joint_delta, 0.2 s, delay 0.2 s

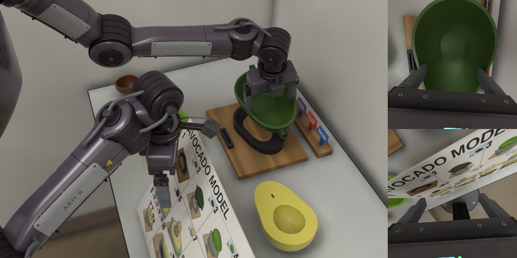R joints 9 -4 -46 105 9 -114 37, 372 49 244, 0 0 -100, 0 -100 0, 110. L joints 30 17 0 57 -21 -84 120, 594 392 132, 3 22 -98, 96 28 9, 103. Torso joints 856. Base. Camera 486 -516 955, -7 70 -71, 100 5 -5

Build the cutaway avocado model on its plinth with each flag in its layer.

L520468545454509476500507
